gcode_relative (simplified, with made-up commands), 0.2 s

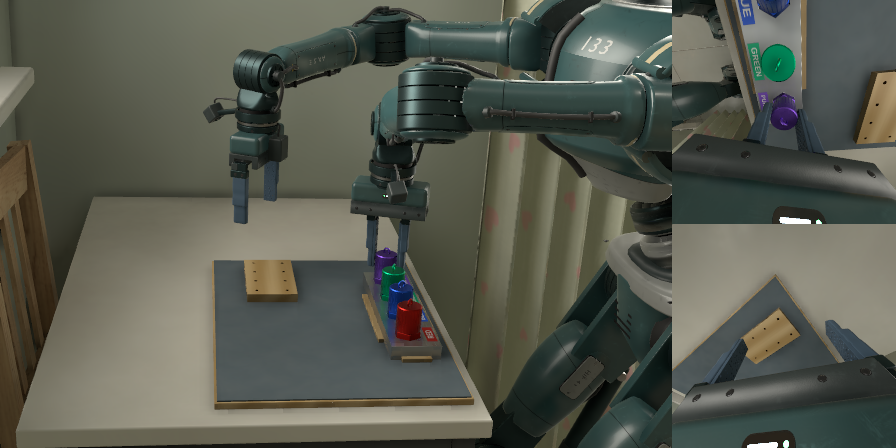R 538 -196 118, 0 0 -100, -43 -90 0, 110. L 345 -93 68, 0 0 -100, 95 -32 0, 33. Base. Camera 625 1305 622, -13 -93 -33, -99 12 5

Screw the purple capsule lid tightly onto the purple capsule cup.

T2 G91 G1 X0.0 Y0.0 Z0.0 A0.1 B0.1 C-23.7 S15.5
